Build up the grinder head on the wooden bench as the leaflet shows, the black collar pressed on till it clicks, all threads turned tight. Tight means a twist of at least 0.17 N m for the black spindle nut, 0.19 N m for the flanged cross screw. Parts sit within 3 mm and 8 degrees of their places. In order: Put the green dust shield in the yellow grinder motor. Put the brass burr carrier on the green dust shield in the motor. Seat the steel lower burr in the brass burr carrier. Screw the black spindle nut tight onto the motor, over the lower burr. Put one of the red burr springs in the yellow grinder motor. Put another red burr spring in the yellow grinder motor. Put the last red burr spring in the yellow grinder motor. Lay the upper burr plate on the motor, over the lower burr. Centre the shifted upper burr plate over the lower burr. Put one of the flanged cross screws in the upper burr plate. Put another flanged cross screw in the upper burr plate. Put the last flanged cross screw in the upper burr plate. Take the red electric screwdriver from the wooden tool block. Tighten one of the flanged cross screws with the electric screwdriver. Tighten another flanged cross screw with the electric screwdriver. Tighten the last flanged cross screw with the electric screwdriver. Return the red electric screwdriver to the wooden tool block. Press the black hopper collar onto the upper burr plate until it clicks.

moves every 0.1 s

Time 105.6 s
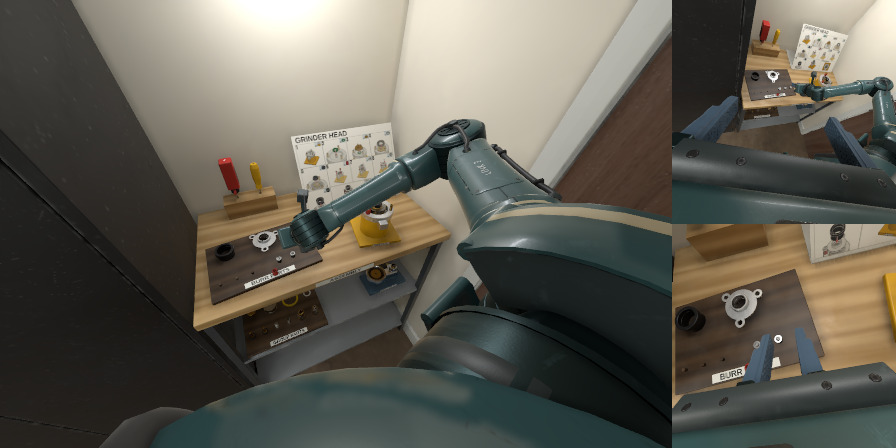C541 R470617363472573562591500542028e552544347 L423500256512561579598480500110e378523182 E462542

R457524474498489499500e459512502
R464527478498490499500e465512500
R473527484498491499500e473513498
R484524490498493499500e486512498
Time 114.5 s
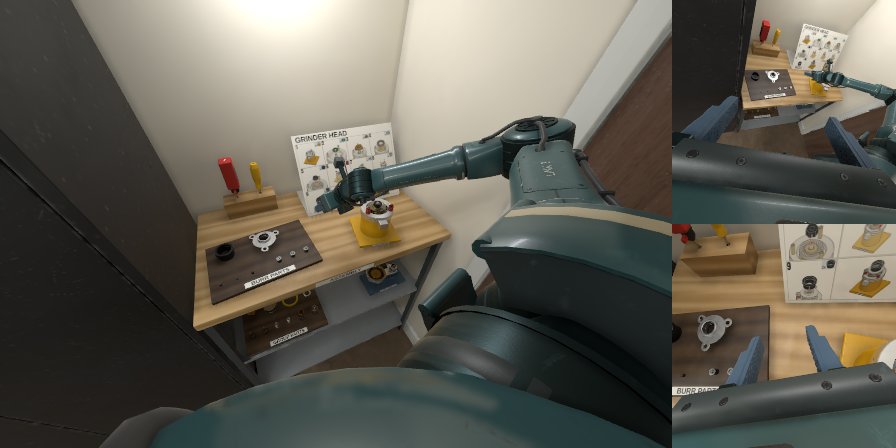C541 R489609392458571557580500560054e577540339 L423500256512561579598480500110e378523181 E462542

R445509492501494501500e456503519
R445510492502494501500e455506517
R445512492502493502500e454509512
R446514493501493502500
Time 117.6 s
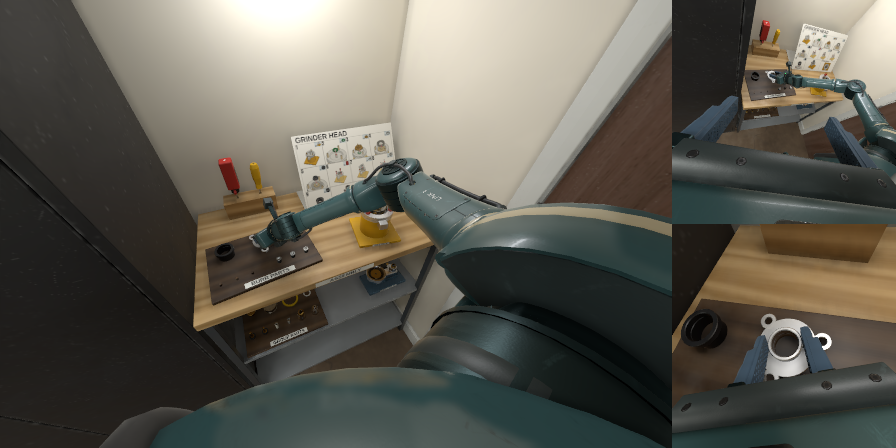C541 R438636385441566547563500578041e532560345 L423500256512561579598480500110e378523181 E462542

R502481501500502500500
R511468504500507500500
R523462505500512500500
R536461508500515500500
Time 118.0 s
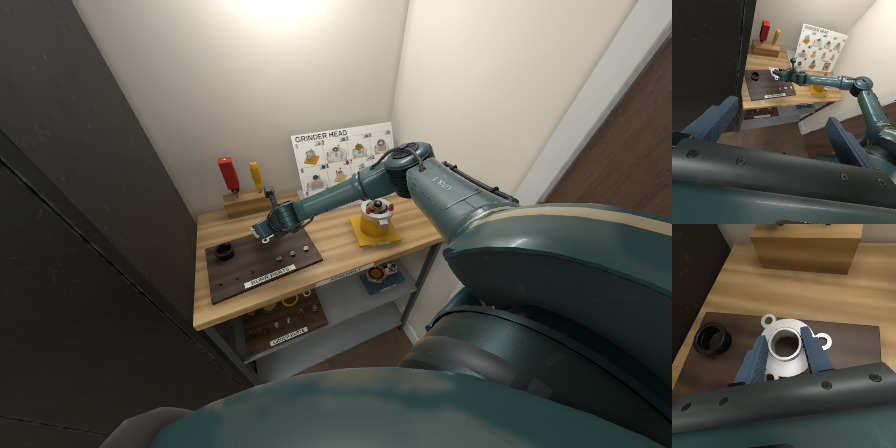C541 R443625386446566552570500572041e537552347 L423499257512561579598480500110e378522181 E462542

R546466509500516500500e536482502
R552472511500517500500e537482500
R555476511501517500500
R556480511500517500500
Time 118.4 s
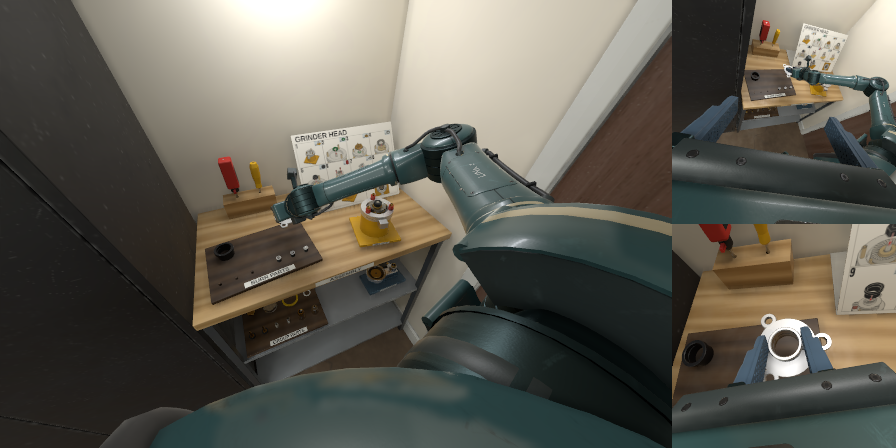C541 R463612390460566564585500553041e553545347 L423499256512561579598480500110e378522182 E462542

R557481512500517500500
R558484511500517500500e538492490
R559485511501517500500e535492489
R559487511500517500500
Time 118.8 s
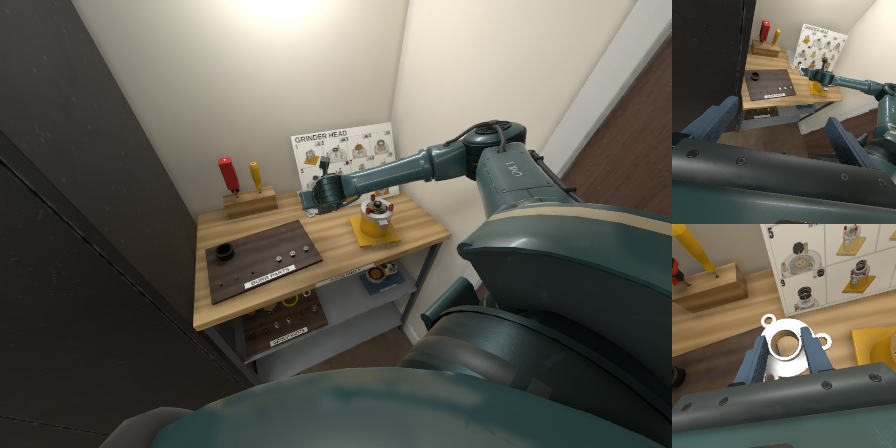C541 R487606395476566571595500532041e569542343 L423499257512560579598480500110e378523181 E462542

R560490511500516500500
R560490511500517500500
R560492510500518499500
R559493510500518499500
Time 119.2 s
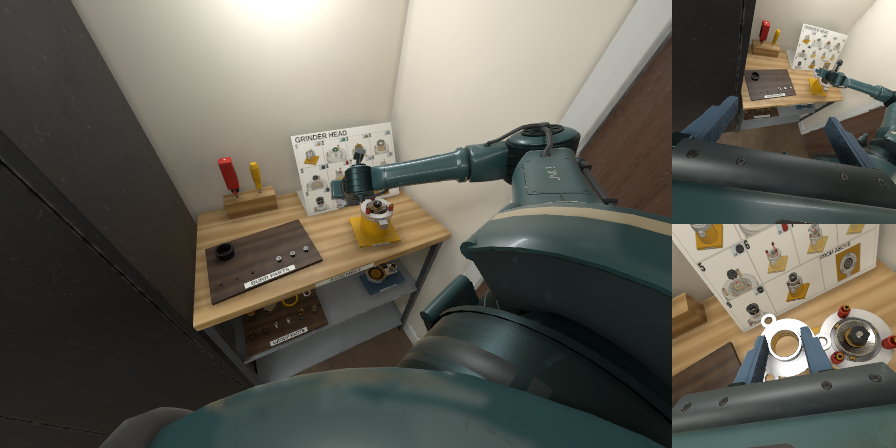C541 R511602399494566575600500508041e582542336 L423499256512561579598480500110e378523181 E462542

R557496509500518500500
R549500507500517500500
R537503505501515500500
R521504503501511500500
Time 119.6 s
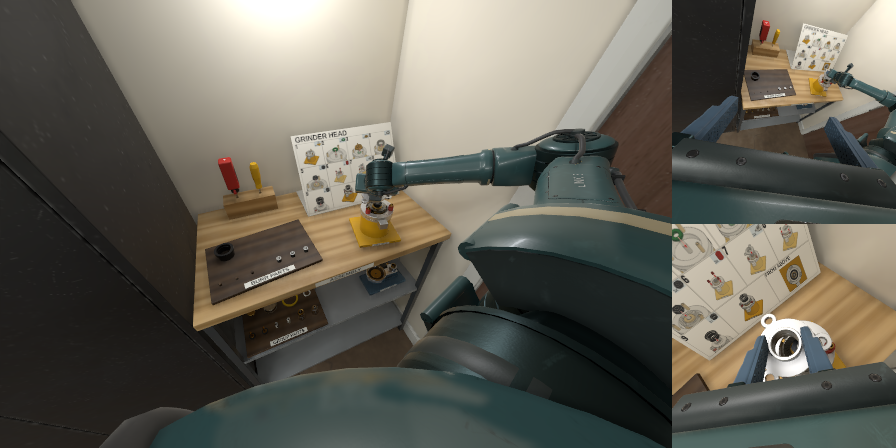C541 R532602402512566574599500484041e590542331 L423499256512561579598480500110e378523181 E462542

R511505502500507500500
hold
R501501500500501499500
hold
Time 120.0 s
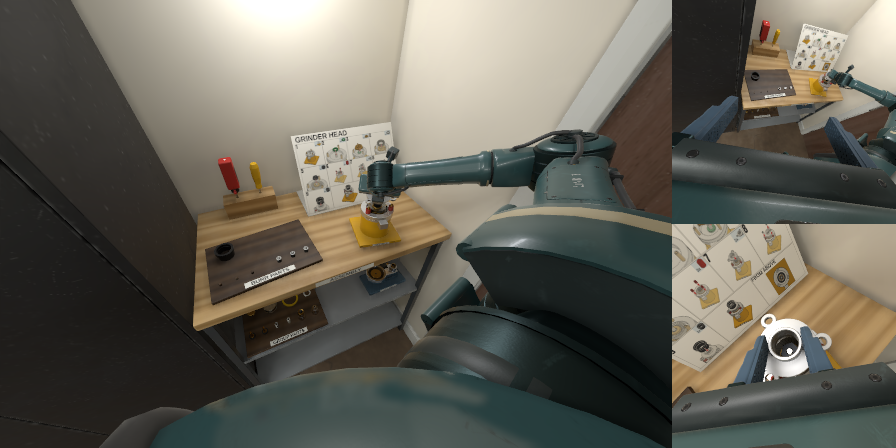C541 R535603403517566573597499478041e589543331 L423499256512561579598480500110e378523181 E462542

hold
hold
R500502499
R500504499
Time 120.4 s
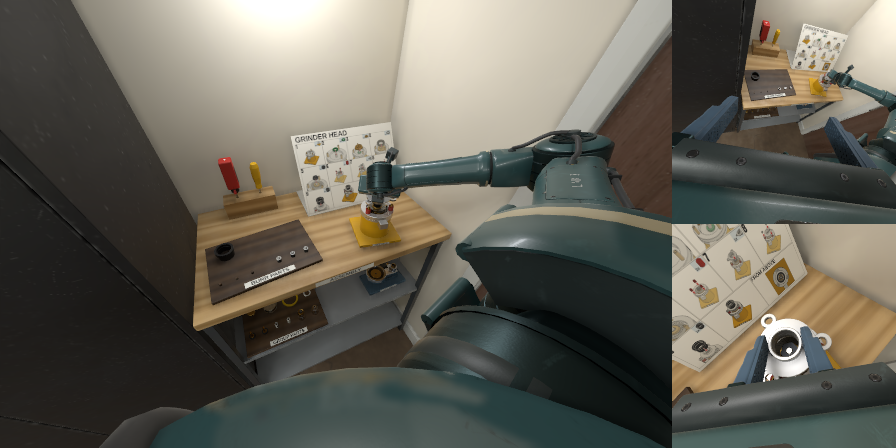C541 R535604402517566573597499478041e589543331 L423499256512561579598480500110e378523181 E462542

R500506500e499498502
R500505500e497497503
R499504500
R499505500
